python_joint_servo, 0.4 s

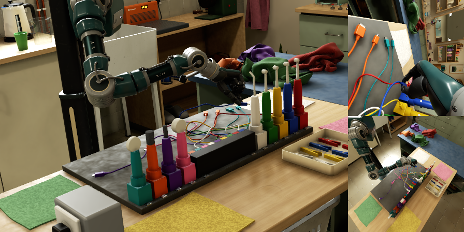R joints 14 42 -20 107 45 -53 -50, 566 -210 102, 52 -25 -82, 43 90 0, 1, tips 11 33 124, 17 54 126, 6 45 63, -10 43 56, -22 42 51. Torso joints 783. Base. Camera 688 -1990 710, -18 92 -34, 98 16 -8
arm.servo_j([0.240, 0.731, -0.351, 1.864, 0.788, -0.918, -0.876])
arm.gripper.move(0.001)
arm.move_thumb(0.011, 0.033, 0.124)
arm.move_index(0.017, 0.054, 0.126)
arm.move_middle(0.006, 0.045, 0.063)
arm.move_ring(-0.010, 0.043, 0.056)
arm.move_little(-0.022, 0.042, 0.051)
torso.move(0.783)
base.move(0.000, 0.000, 0.000)

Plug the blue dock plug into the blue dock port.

arm.servo_j([0.399, 0.516, -0.396, 1.585, 0.503, -0.904, -0.729])
arm.gripper.move(0.000)
arm.move_thumb(0.019, 0.058, 0.115)
arm.move_index(0.020, 0.030, 0.115)
arm.move_middle(0.006, 0.045, 0.062)
arm.move_ring(-0.011, 0.043, 0.056)
arm.move_little(-0.021, 0.042, 0.051)
